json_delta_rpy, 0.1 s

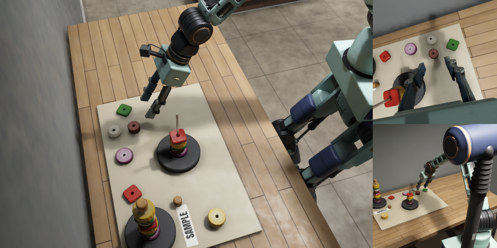R 704 56 116, 48 9 -87, 18 -98 0, 57. Base. Camera 660 650 844, -6 -57 -82, -99 11 0

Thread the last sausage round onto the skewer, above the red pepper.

{"arm": {"position": {"x": 7.7, "y": 2.6, "z": -9.2}}}
